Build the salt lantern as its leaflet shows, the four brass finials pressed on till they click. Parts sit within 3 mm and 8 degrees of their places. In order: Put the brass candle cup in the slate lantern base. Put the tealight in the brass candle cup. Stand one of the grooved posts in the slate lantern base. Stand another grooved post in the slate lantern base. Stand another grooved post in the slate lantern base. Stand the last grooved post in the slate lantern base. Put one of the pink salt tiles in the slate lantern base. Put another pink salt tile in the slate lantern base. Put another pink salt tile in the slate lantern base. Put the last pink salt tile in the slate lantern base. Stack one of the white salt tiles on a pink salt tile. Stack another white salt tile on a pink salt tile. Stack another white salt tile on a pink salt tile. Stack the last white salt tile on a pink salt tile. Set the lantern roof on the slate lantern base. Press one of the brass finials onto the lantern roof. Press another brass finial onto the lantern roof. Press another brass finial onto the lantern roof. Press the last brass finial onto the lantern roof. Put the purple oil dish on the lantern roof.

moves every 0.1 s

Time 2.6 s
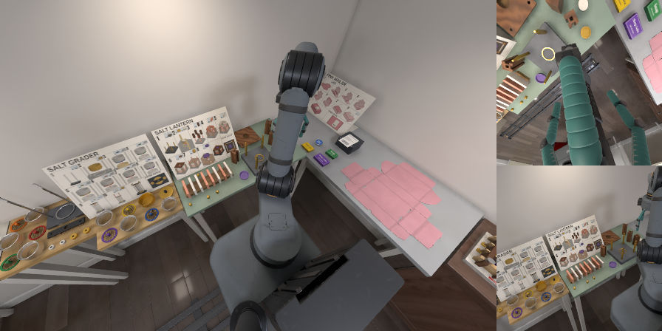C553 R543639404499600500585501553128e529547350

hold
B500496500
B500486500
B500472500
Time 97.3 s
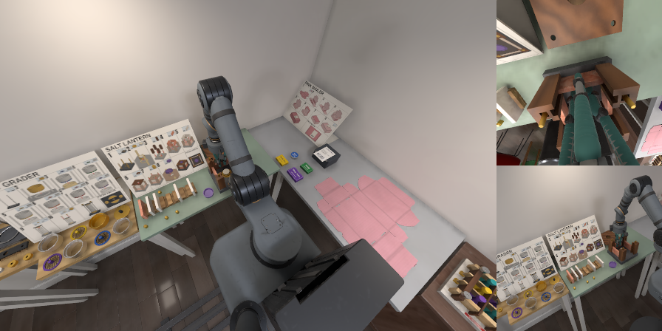C553 R459693395500600500547500588019e473569366

hold
hold
R500500500
hold
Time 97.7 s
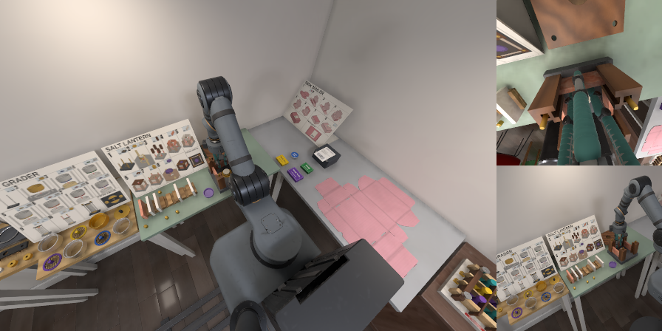C553 R459693395500600500547500588030e474569366

hold
R500497500
R500491500
R500479500
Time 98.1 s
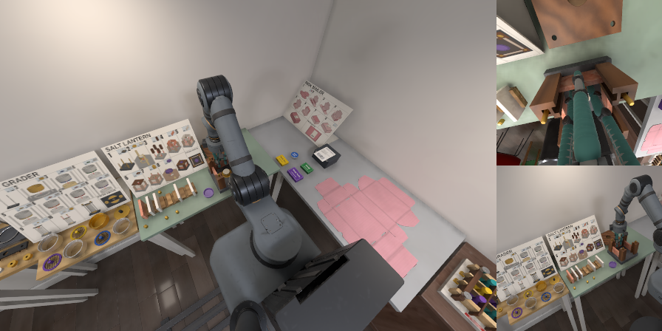C553 R459690395500600500547500588030e474568365

R499466499500499499500
R493456495500497499500
R484450489500496500500
R472453481500495500503
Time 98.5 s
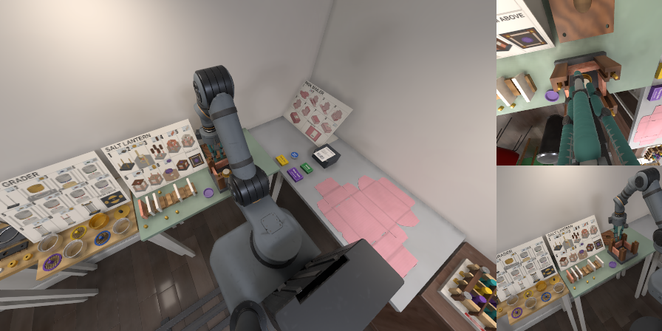C553 R455671392500600501544499590030e476558356

R461462473499494500500
R452475467499493499500
R448487464499492499500
R446497463499492500500
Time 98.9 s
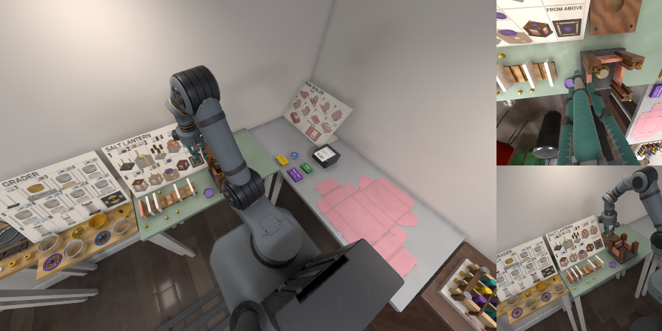C553 R435662378501600500534499594033e469553343

R446503463500492500500
R446507463500492500500
R447511463500491501500
R448515464500491501500
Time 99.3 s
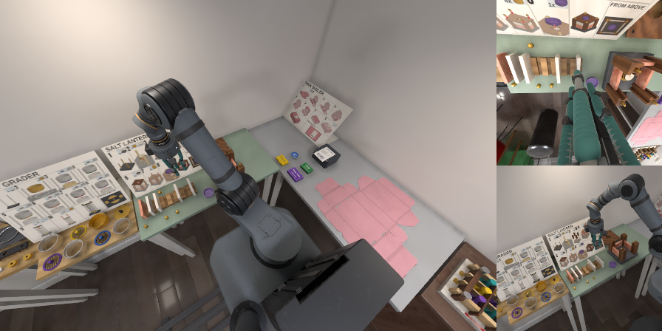C553 R412665361501600501522499598033e454556335

R449517465499491501500
R449518465499492501500
R449520466500492501500
R449522465500492501500
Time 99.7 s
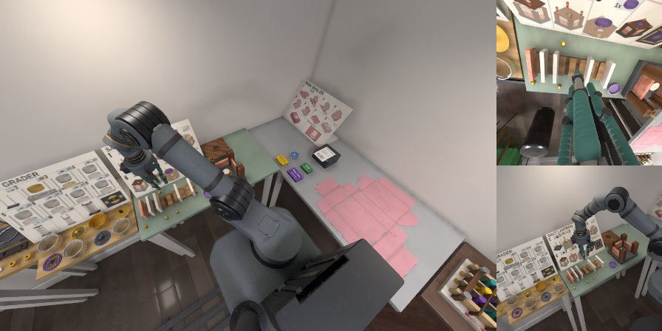C553 R391674346501600500510500600033e438566327

R450523466500493501500
R453523468500494502500
R457522471500494502500
R463519476
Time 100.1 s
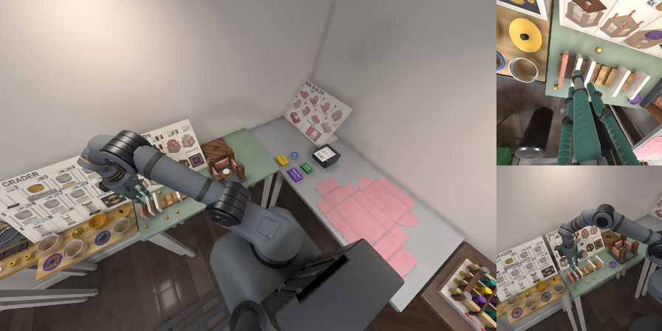C553 R372683332501600499501500600033e423580319

R471516482501497501500
R479513488
R488510494500499502500
R494506498
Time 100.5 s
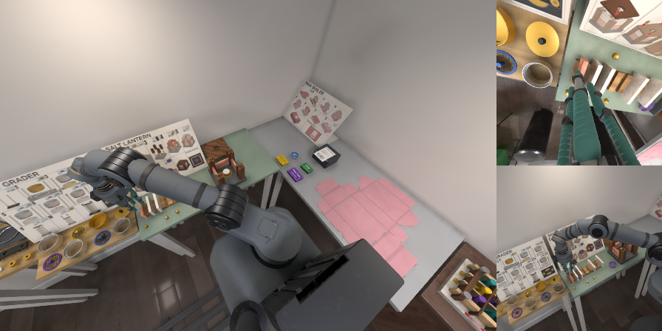C553 R365688327500600500499500600033e417591314

R498503500
hold
hold
hold
hold
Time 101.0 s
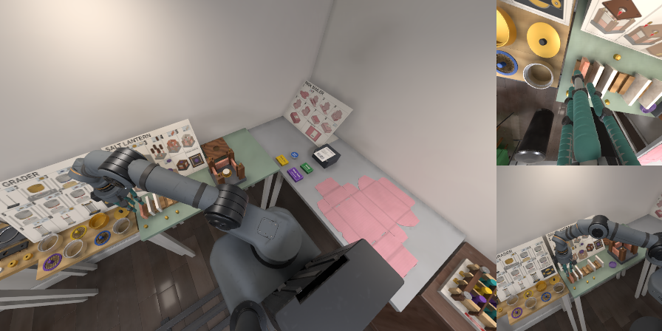C553 R364689327500600500499500600033e417591314

R501503499500499500500
R501508498
R501514498
R500517499
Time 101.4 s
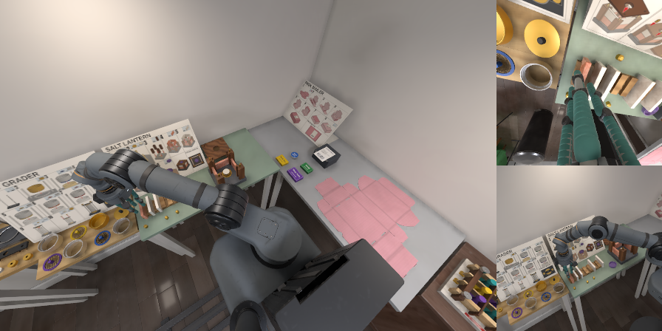C553 R365693327500600500498500600033e417592314

R500517500
R500514500
R500510500
R500506500
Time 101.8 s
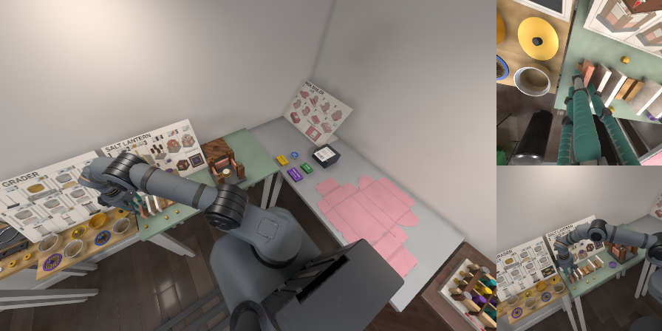C553 R365698326500600500498500600033e416596314

hold
hold
hold
R500500500500500500478
hold
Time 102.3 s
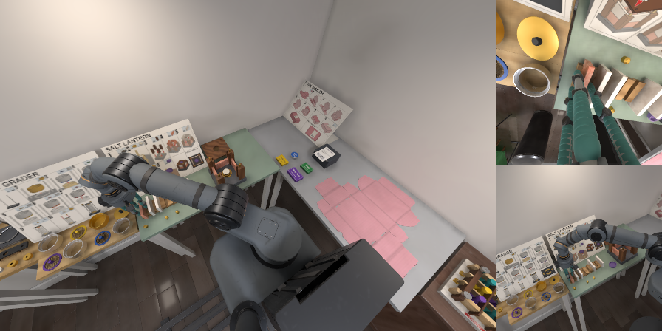C553 R365699326500600500498500600032e416597314

hold
hold
hold
hold
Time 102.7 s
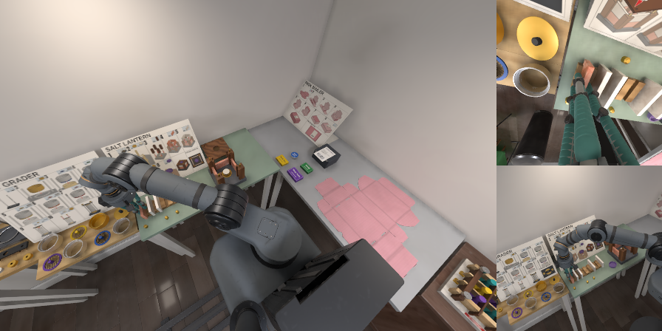C553 R365699326500600500498500600020e416597314

hold
hold
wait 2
R499494500
R500487500
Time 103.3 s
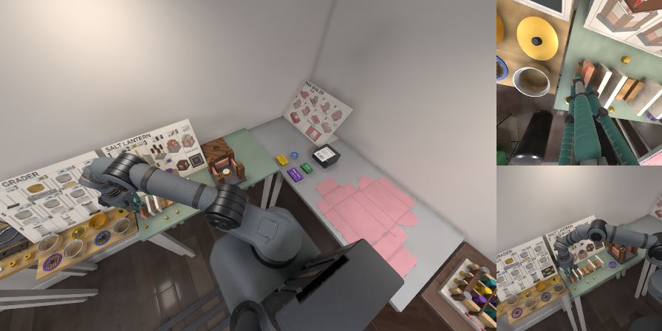C553 R365698326500600500498500600020e416596314

R501478500500501500500
R504471501500504500500
R513462505500508500500
R523456509499512500500
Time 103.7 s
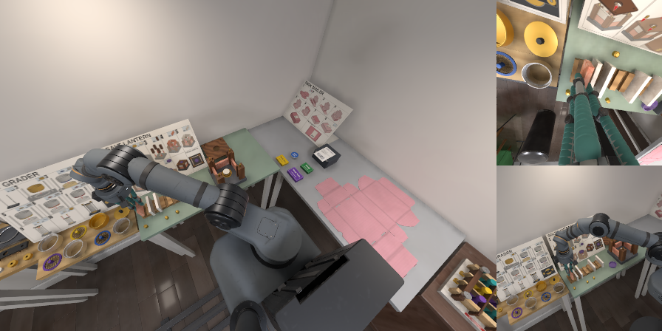C553 R367686327499600500504500600020e420586314

R536456514499516500500
R546460517499519499500
R552466520499521498500
R554471521499523498500
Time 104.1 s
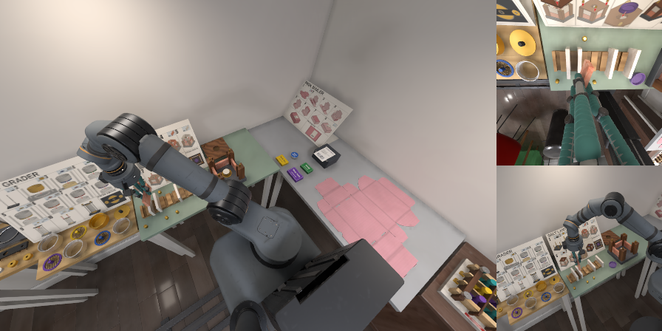C553 R384669335498600500530501595020e434565318

R556476522499525498500
R558479522500526499500e539471505
R559482522500526499500
R559484522499527498500
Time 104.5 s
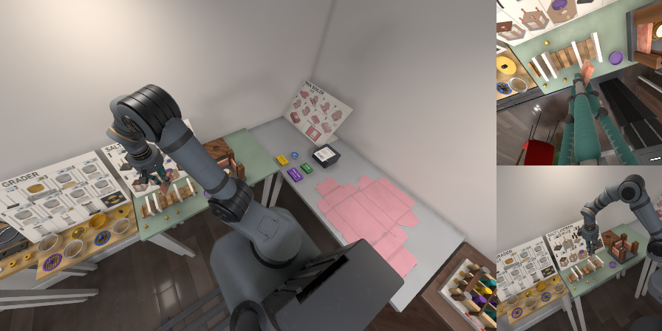C553 R408660344498600500563501578020e452552321

R559487523499527498500
R560489524499527499500
R560491524500526499500
R560492524500525498500
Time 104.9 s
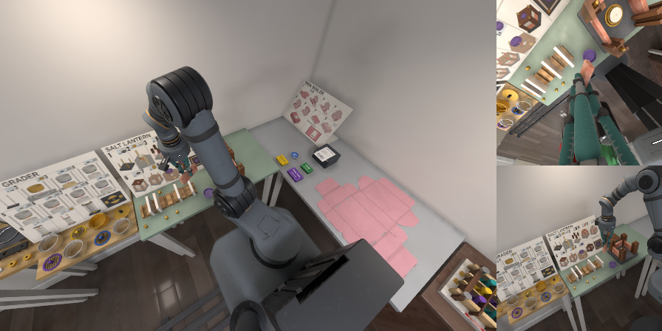C553 R433655354498600500588502548020e470545323

R560495524499524498500
R559498523499522499500
R555501522500518499500
R549503519500515499500
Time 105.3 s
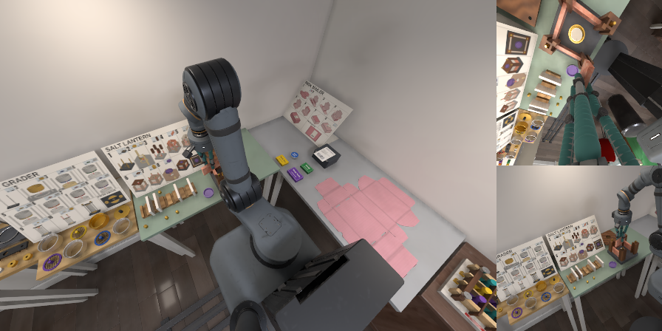C553 R457653365499600500598501518020e483542326

R541506516500512499500
R534509513500509499500
R524513509500506499500
R514515506500505499500
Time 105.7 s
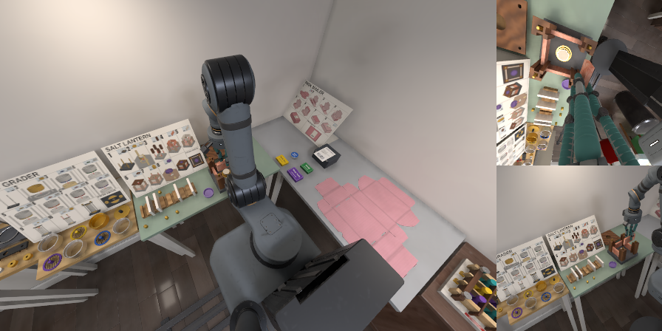C553 R472657371499600499600501504020e489543331

R506512502
R501508501
hold
R500501500
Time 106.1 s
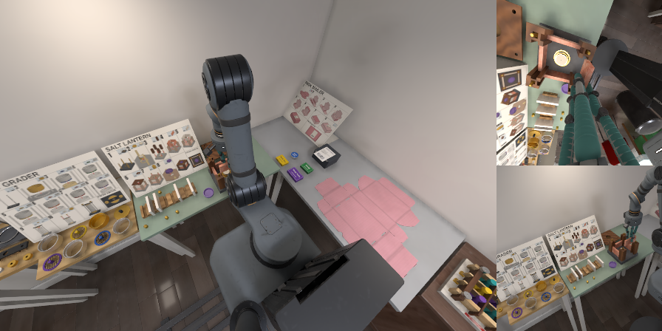C553 R473661371500600499600500502020e489544335

hold
hold
hold
R500503499
R500506499501500499500
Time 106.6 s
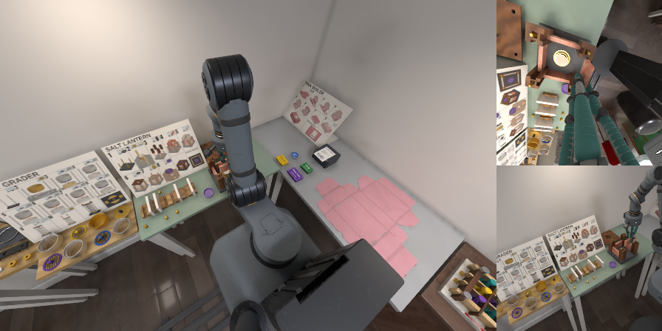C553 R473662371500600500600500502020e488544335

R500510500
R499513500501500499500
R500513500
R500511500
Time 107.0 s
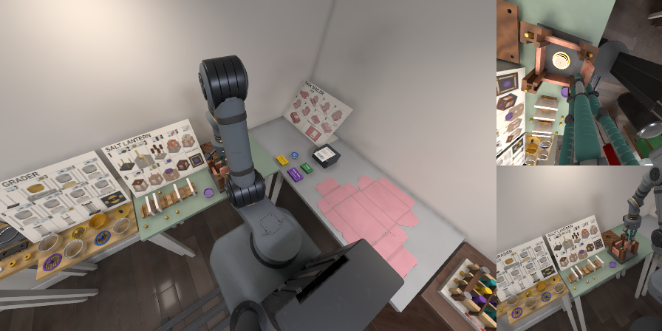C553 R474668371501600501600499502020e486545338

R500513500
R500518500
R499524500
R499529500
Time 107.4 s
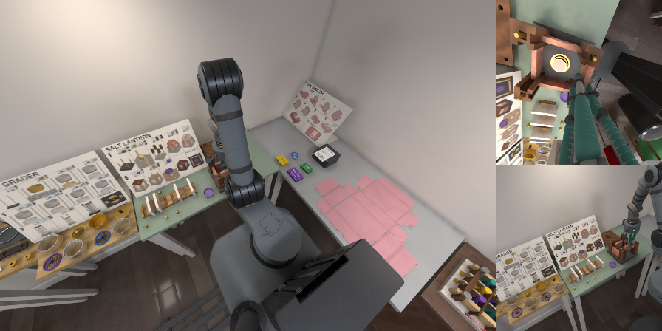C553 R473677371501600501600499502020e483549345

R499529499
R499527499
R499523499
R499520500
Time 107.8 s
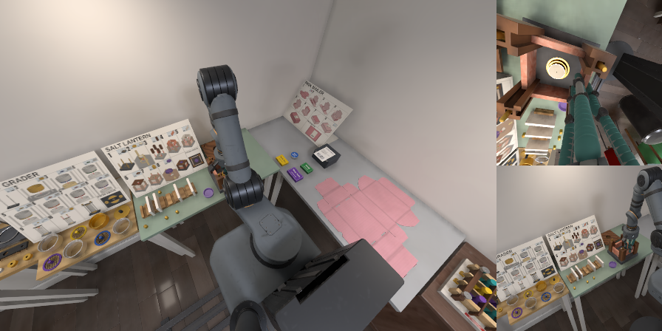C553 R473688371501600501600499502020e479557354

R499515500
R499512500
R499508500
R499504500
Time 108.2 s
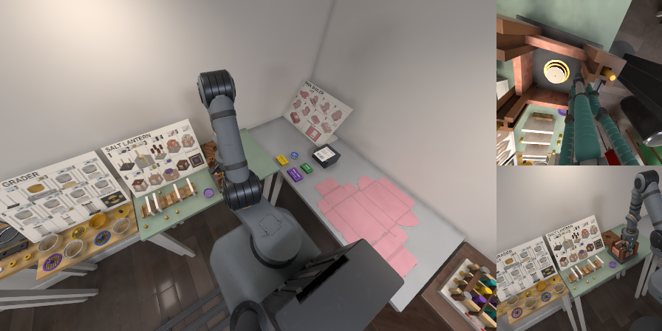C553 R473693371501600501600499502020e477561358

R499502500
hold
hold
R499502500500500499510
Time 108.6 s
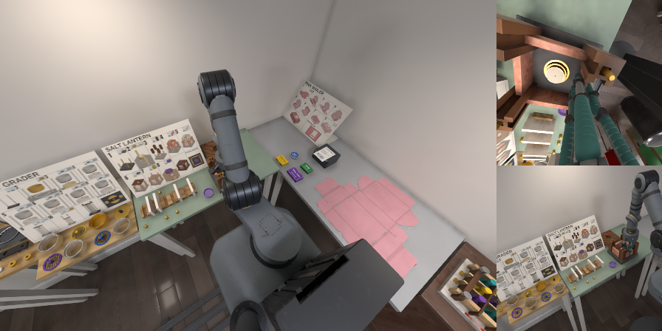C553 R473693371501600501600499501019e477561359

hold
hold
hold
R500496501
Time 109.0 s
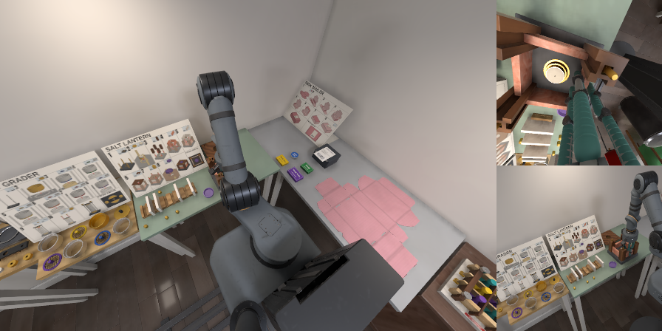C553 R473693371502600501600498501030e477562358

R500490501
R499479500
R498466499500502500500
R493456498500504500500
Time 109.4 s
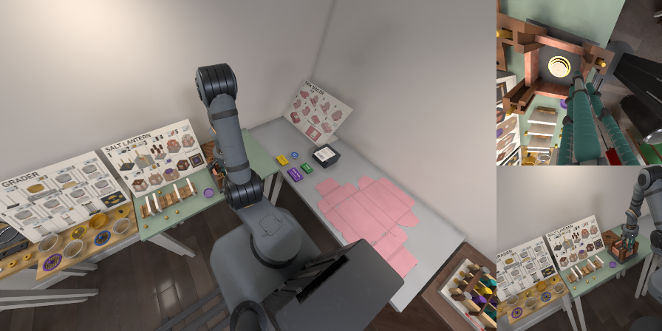C553 R473682371502600502600498499030e479555352

R483451495499508500500
R468456493499510500503
R455468491499512501500
R445484489499513501500
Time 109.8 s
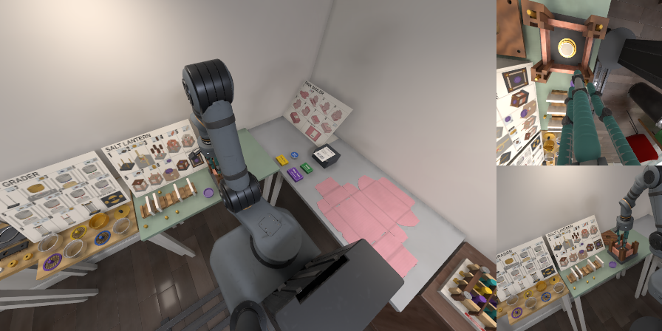C553 R458666368501600501599499484033e478546336

R439499488499514500500
R438513488500515500500
R439523489500515501500
R446529490500513502500
